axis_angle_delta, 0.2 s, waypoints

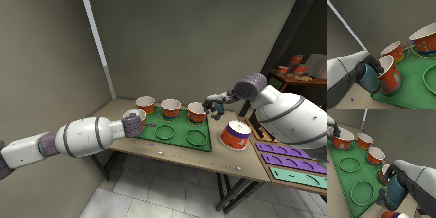R 712 -267 1025, -1 0 -100, 94 35 -1, 10, tips 24 37 133, 26 79 135, 8 54 93. L 763 181 917, 37 13 -92, -87 -29 -39, 14, tips 21 -40 153, 33 -75 154, 9 -75 155. Base. Head 0 35. Camera 222 0 1414, 82 0 -57, 0 -100 0

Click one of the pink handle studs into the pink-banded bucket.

right position: 0.0 0.0 0.0; gripper: 1.0; thumb: 0.0 -0.1 0.0; index: 0.0 0.0 0.0; middle: 0.0 0.0 0.0
left position: 0.0 0.0 -0.1; rotation: -0.03 1.00 -0.09 0.7; gripper: 1.8; thumb: 0.0 0.2 0.0; index: 0.0 -0.2 0.0; middle: 0.0 -0.2 0.0
base: 0.0 0.0 0.0
